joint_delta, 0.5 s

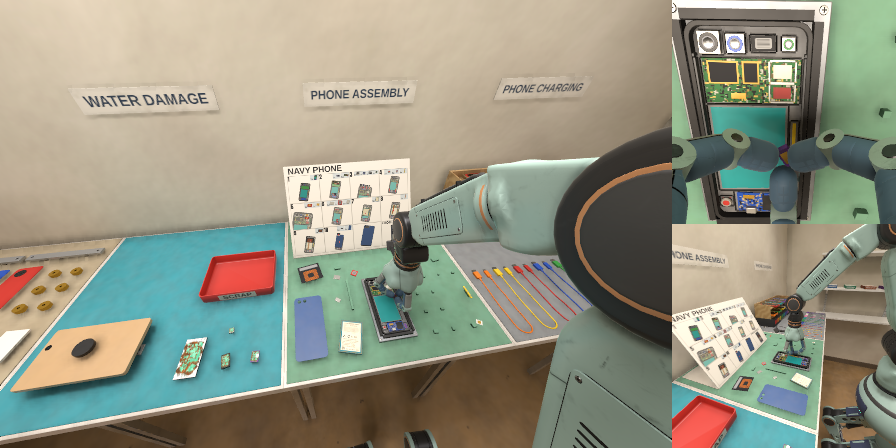R joints 2 6 120 0 43 118, 374 -19 33, 1 -1 -100, -49 -87 1, 8, tips 0 -13 132, 10 6 132, -10 5 133. Torso joints 169. Base. Camera 63 196 576, 76 -12 -64, -16 -99 0

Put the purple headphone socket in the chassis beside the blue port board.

R516438620518451769492t500501499i498499498m503499498 B500500500
